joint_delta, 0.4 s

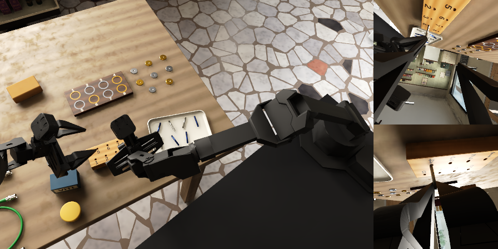R joints 69 55 49 -50 67 87, 416 53 68, 74 -5 -67, 3 100 -4, 4. L joints 21 30 95 73 63 -119, 459 134 119, -10 -88 -47, 99 -12 1, 66. Camera 68 186 826, 33 -36 -87, -63 -77 8

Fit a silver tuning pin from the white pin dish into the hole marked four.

R501506500497500503496
